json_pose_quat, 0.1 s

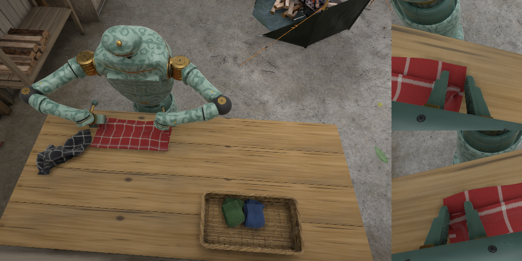R 367 -198 810, -47 0 -88, -1 100 0, 25. L 358 184 811, -47 -1 -88, 0 100 -1, 26. Base. Camera 988 364 1900, -48 -2 -88, -6 100 1
{"right": {"position": [0.367, -0.198, 0.810], "rotation": [0.244, 0.006, -0.970, 0.001], "gripper": 0.025}, "left": {"position": [0.358, 0.184, 0.811], "rotation": [0.245, -0.003, -0.970, 0.003], "gripper": 0.026}, "base": [0.000, 0.000, 0.000]}

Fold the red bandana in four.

{"right": {"position": [0.357, -0.199, 0.813], "rotation": [0.218, 0.006, -0.976, 0.004]}, "left": {"position": [0.348, 0.185, 0.813], "rotation": [0.219, -0.002, -0.976, 0.002]}}
